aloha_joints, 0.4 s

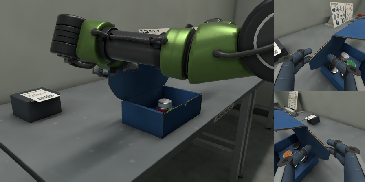R joints 13 19 75 69 -105 16, 655 -145 176, 60 65 -46, 74 -67 2, 39, tips 0 -29 146, 12 28 147, -12 27 147. L joints 13 20 74 69 -104 16, 657 141 176, 60 -65 -47, -74 -67 -2, 40, tips 0 29 146, 12 -27 146, -12 -28 146. Torso joints 657. Base. Camera 196 594 317, 61 -73 -30, -76 -65 1
[0.226, 0.342, 1.295, 1.198, -1.822, 0.280, 0.31, 0.000, 0.029, 0.146, 0.012, -0.027, 0.146, -0.012, -0.028, 0.146, 0.233, 0.336, 1.301, 1.199, -1.826, 0.279, 0.31, 0.000, -0.029, 0.146, 0.012, 0.028, 0.147, -0.012, 0.027, 0.147, 0.657, 0.000, 0.000, 0.000]

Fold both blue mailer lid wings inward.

[0.226, 0.342, 1.295, 1.198, -1.822, 0.280, 0.25, 0.000, 0.023, 0.146, 0.012, -0.022, 0.146, -0.012, -0.024, 0.146, 0.236, 0.335, 1.306, 1.200, -1.830, 0.282, 0.25, 0.000, -0.024, 0.146, 0.012, 0.022, 0.147, -0.012, 0.023, 0.147, 0.657, 0.000, 0.000, 0.000]
